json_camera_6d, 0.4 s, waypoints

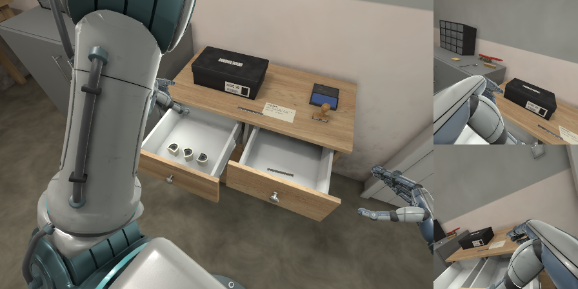R 355 104 507, -74 -19 65, 50 -80 34, 93, tips 15 -10 122, 21 103 119, 4 105 123, -13 105 119, -28 101 98. L -111 -141 643, 70 2 72, 41 80 -43, 65, tips 15 10 122, 16 -103 119, 7 -36 87, -9 -32 78, -19 -33 71. Camera 816, 0 -60 -80
{"right": {"position": [0.355, 0.104, 0.507], "rotation": [-0.454, -0.574, -0.682, 0.499, -0.798, 0.339], "gripper": 0.093, "thumb": [0.015, -0.010, 0.122], "index": [0.021, 0.103, 0.119], "middle": [0.004, 0.105, 0.123], "ring": [-0.013, 0.105, 0.119], "little": [-0.028, 0.101, 0.098]}, "left": {"position": [-0.111, -0.141, 0.643], "rotation": [0.585, -0.597, -0.549, 0.414, 0.802, -0.431], "gripper": 0.065, "thumb": [0.015, 0.010, 0.122], "index": [0.016, -0.103, 0.119], "middle": [0.007, -0.036, 0.087], "ring": [-0.009, -0.032, 0.078], "little": [-0.019, -0.033, 0.071]}}

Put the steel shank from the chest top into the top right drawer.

{"right": {"position": [0.355, 0.104, 0.506], "rotation": [-0.454, -0.573, -0.682, 0.499, -0.798, 0.339], "gripper": 0.093, "thumb": [0.015, -0.010, 0.122], "index": [0.021, 0.103, 0.119], "middle": [0.004, 0.105, 0.123], "ring": [-0.013, 0.105, 0.119], "little": [-0.028, 0.101, 0.098]}, "left": {"position": [-0.068, -0.156, 0.726], "rotation": [0.861, -0.272, -0.429, 0.219, 0.961, -0.170], "gripper": 0.065, "thumb": [0.015, 0.010, 0.122], "index": [0.016, -0.103, 0.119], "middle": [0.007, -0.036, 0.087], "ring": [-0.009, -0.032, 0.078], "little": [-0.018, -0.033, 0.071]}}
